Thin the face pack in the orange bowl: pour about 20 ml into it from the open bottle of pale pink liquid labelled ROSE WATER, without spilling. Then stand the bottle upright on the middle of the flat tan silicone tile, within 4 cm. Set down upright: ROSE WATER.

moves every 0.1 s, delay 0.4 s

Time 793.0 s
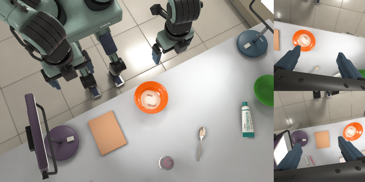C572 R455656310500600500588500547094e396602356 L528671337500600500588500547094e508606409

hold
R502502498499499500500
R505504495499498499500
R511510488497495498500
R518517479495491497500
R526524472492488495500
R533529466491487494500
R537531463490487492500
R540532463490487492500
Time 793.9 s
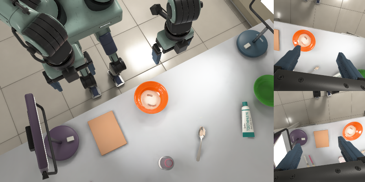C572 R456657309501600498587500549094e397602355 L528671337500600500588500547094e508606409

R541532463490488491500
R542531464490489490500
R543531464490490490500
R543530465490492489500
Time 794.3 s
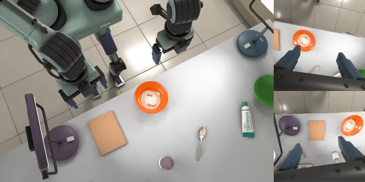C572 R466667298508599489579500562094e403606350 L528671337500600500588500547094e508606409

R544530466490493489500
R545530466490494489500
R546529466491495489500
R546529467491496488500
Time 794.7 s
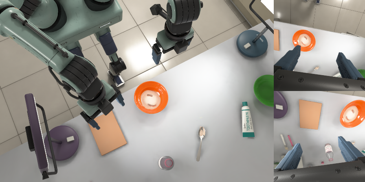C572 R480677285520596480570500572094e410612343 L528671337500600500588500547094e508606409

R542526470492497489500
R537522475492498490500
R528516482494499492500
R520511488
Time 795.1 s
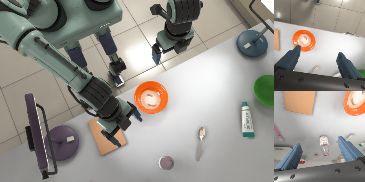C572 R495688274533590472564500577094e419621336 L528671337500600500588500547094e508606409

R511506493497500497500
hold
R502500498499500499500
hold
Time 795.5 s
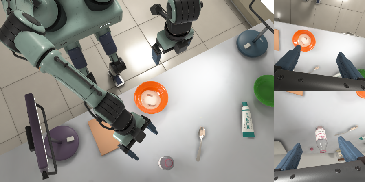C572 R508696265544583466561500579094e426632332 L528671337500600500588500547094e508606409

R500500500
hold
hold
R501502498499500498486
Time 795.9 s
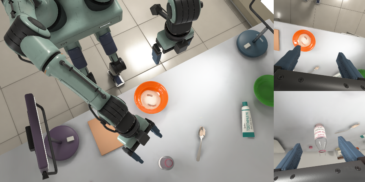C572 R511697263546581464561500579094e428634331 L528671337500600500588500547094e508606409

R504506496497500496500
R508513493493500491500
R512520491490501487500
R515523488488501484500
R518524486487501483500
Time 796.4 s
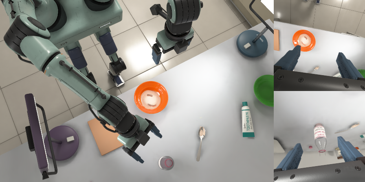C572 R511698263547580464561500579079e428634331 L528671337500600500588500547094e508606409

R521525484487500483500
R524525482488500484500
R526522481490500488500
R526518480493500491500
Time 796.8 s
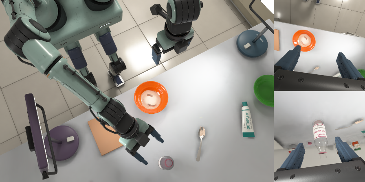C572 R515703260556570456562500579080e428635330 L528671337500600500588500547094e508606409

R524514482495500495500
R519510485
R514506489
R509503492500500499500
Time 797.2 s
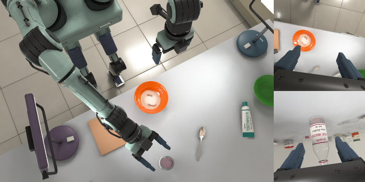C572 R523712254568551447562500579080e434645328 L528671337500600500588500547094e508606409

hold
hold
hold
hold
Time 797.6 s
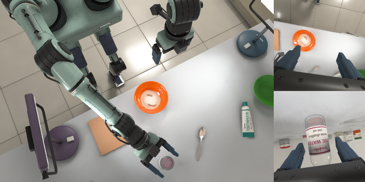C572 R530716248570546445562500579080e438658326 L528671337500600500588500547094e508606409

R500501500500501500464
hold
hold
hold
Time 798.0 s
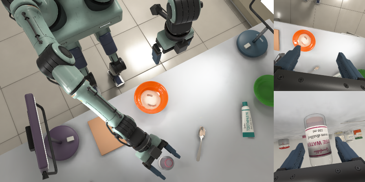C572 R531716247570546445562500579080e438662326 L528671337500600500588500547094e508606409

R500499500
R500495501
R499489504
R495482512499500500500
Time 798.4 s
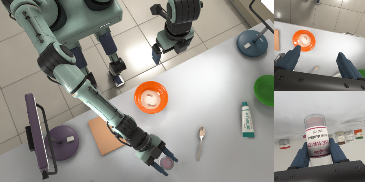C572 R531716247569546445562500578049e439661326 L528671337500600500588500547094e508606409

R489477523498501502500
R480476534495501505500
R474476540491500508500
R470481543488500511500
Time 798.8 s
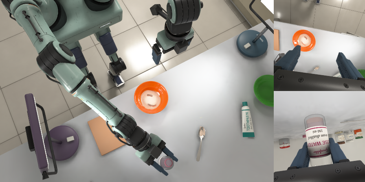C572 R531714248570546445562500578049e439660326 L528671336500600500588500547094e508606409

R470485543485499513500
R473490540484499515500
R476494537484498516500
R479498532485498516500e524488553
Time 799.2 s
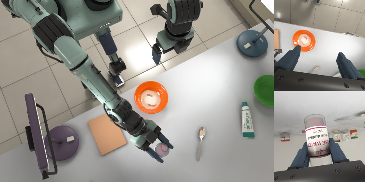C572 R525707260567546442562509578049e442640337 L528671337500600500588500547094e508606409

R482501529485497516500
R486503525485496516500
R488504521485495517500
R490505517486494517500
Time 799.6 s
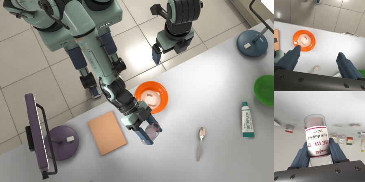C572 R516704274560546435556533576049e449627356 L528671337500600500588500547094e508606409

R492506514487493517500
R494506511488492516500
R496507509488492516500
R497507507488492516500
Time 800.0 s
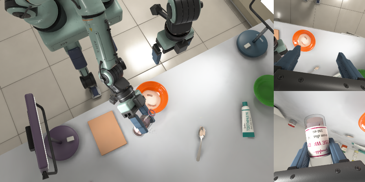C572 R510705282555546430544556571049e457626372 L528671337500600500588500547094e508606409

R498507505488492516500
R498507503489492514500
R499506501491493511500
R500505500494495508500
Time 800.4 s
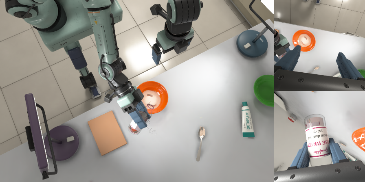C572 R508707286552546428525572564049e462629380 L528671337500600500588500547094e508606409

R500502500496497505500
R500501500498498503500
hold
hold
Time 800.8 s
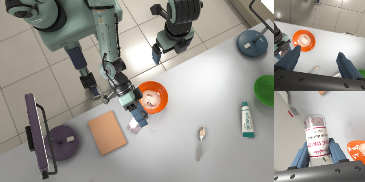C572 R508710287551545427507582556049e466634385 L528671337500600500588500547094e508606409

hold
R500502500496497506500
R500504500492493511500
R500507500489490515500
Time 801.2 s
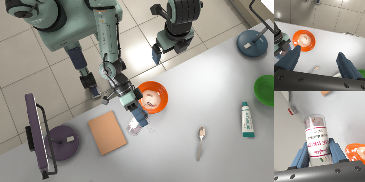C572 R508710287552546427503584555049e466635386 L528671337500600500588500547094e508606409

R500509500489490515500
R500514500489491515500
R500515500489491515500
R500512500489491514500
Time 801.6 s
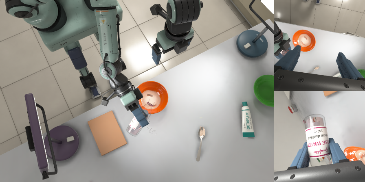C572 R508711287551546427494586550049e467637387 L528671337500600500588500547094e508606409

R500507500490492513500
R500502500492493511500
R500501500493494509500
R500500500495495507500
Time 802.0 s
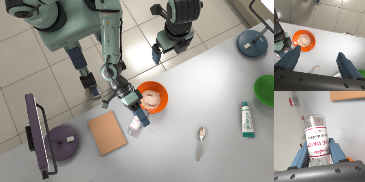C572 R508716287551546427473589537049e471644390 L528671337500600500588500547094e508606409

R500500500496497505500
hold
hold
hold
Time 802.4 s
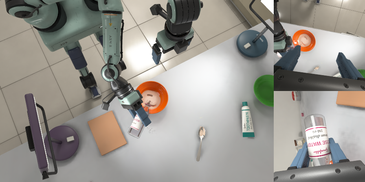C572 R508717287552546428458587525049e473649392 L528671337500600500588500547094e508606409

hold
hold
hold
hold
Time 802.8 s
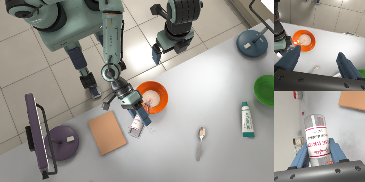C572 R508717287552545427455587522049e473650393 L528671337500600500588500547094e508606409

hold
hold
hold
hold
